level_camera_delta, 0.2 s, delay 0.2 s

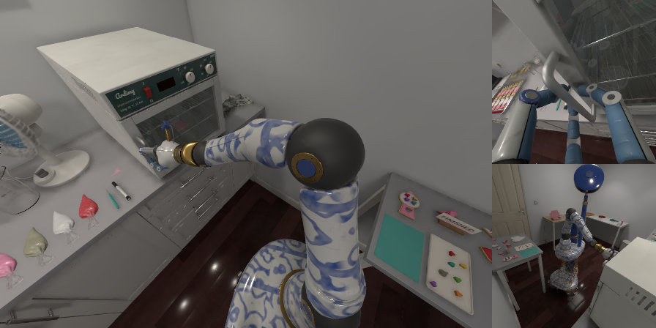R -337 427 396, -90 32 29, 42 82 39, 20, tips 0 -18 146, 13 8 147, -18 9 147. Base. Head 15 50. Camera 666, 0 77 64, 100 0 0

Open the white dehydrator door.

R500500500500500500488t500501500i493496499m508497499 B500500500
